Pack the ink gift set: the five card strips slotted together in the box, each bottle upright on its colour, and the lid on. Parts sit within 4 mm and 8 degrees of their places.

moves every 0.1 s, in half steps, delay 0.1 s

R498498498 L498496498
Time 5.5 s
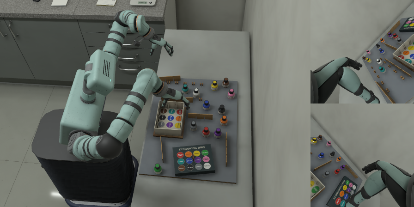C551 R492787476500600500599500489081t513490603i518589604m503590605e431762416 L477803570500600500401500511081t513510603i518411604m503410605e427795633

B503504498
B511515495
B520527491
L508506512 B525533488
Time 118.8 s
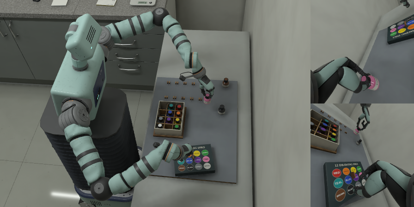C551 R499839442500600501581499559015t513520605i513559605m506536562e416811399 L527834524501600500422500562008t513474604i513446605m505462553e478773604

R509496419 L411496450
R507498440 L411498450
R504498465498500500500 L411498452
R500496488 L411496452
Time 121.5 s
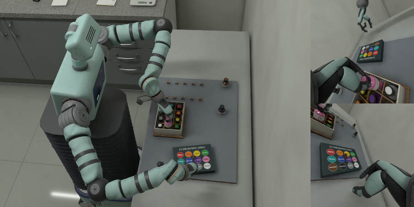C551 R502839422500600500581500559015t513520604i513559605m506536562e414808398 L480837495500600499422501563009t513476604i513446605m505462553e481770579

L498530500
L498534502
L499536504
L498532502
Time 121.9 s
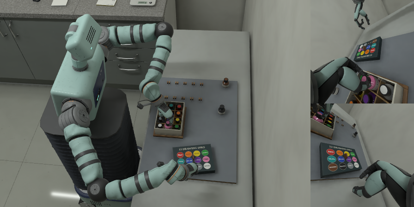C551 R502839422500600500581500559015t513520604i513559605m506536562e414809398 L480845495501600499422501563009t513476604i513446605m505462553e482774578

L498524502
R498496502 L498514502
L496506503
L498502502
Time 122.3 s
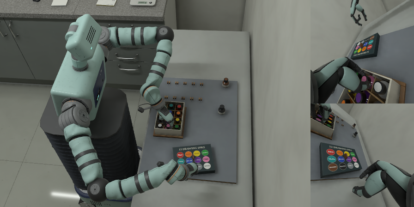C551 R502839422500600500581500559015t513520604i513559605m506536562e414809398 L481851495501600499422501563009t513476604i513446605m505462553e482779577

L498500502
Lt500490497i501510497
Lt501488496i502512496
Lt501486496i502514496
Lt501489497i502511497
L498500502t500496499i500503499
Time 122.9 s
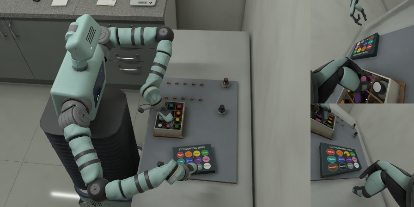C551 R502839422500600500581500559015t513520604i513559605m506536562e414809398 L480851495501600499422502563009t513476604i513446605m505462553e482780577

Lt500501500i500499500
Lt500502500i500498500
Lt500502500i500498500
Lt500502500i500497500
Lt500503500i499496500
Li499495500
Lt500504501i499494501
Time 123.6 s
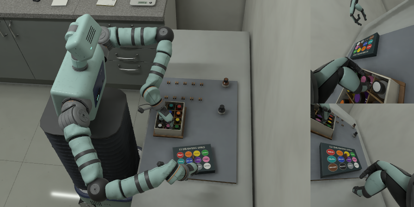C551 R502839422500600500581500559015t513520604i513559605m506536562e414809398 L480851495501600499422501563011t513477604i513445605m505462553e482780577

Lt500504501i499493501
L498496502t500505501
L498488502i499492501
L501476504t500506501
L515460508500502500500t500501500
L531452513500504500500t500499500i500502500m500501504
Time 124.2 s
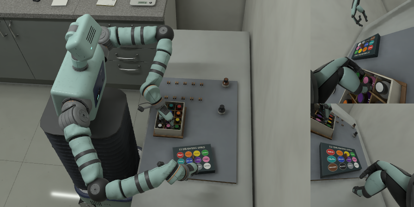C551 R503839422500600500581500559015t513520604i513559605m506536562e414809398 L481848495501600499422501563020t513482605i512438606m505462553e482778578

L554462524500508500500m500500505
L574478533500510500500i501503500m500500505
L585488535500508500500m500500505
L589492534500508500500e496496537
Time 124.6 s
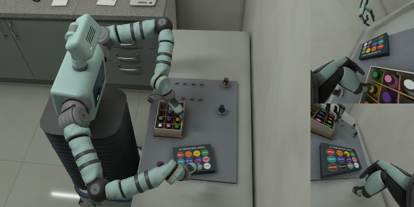C551 R502839422500600500581500559015t513520604i513559605m506536562e414809398 L492842500501600500426501567017t513481605i512440606m505463557e482774587

L587494535500510500500i500501500m500501503
L585494535500510500500m500500503
L585496537500510500500m500500502
L587498539500510498500
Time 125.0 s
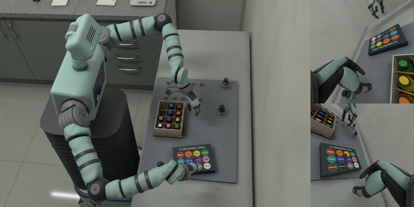C551 R502839422500600500581500559015t513520604i513559605m506536562e414808398 L512841507500600500430500572016t513481605i513441606m505464561e481773594

L587498537500510498500
L587496535502510498500
L587496535502510498500
L582496533500508498500
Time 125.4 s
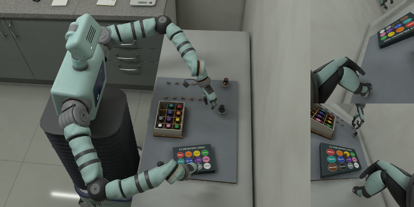C551 R503839422500600500581500559015t513520604i513559605m506536562e414808398 L532841515500600500436500577016t513481605i513441606m505463562e481777595

L565496528500508498500
L546498521
L522498513
L505496505500502498500
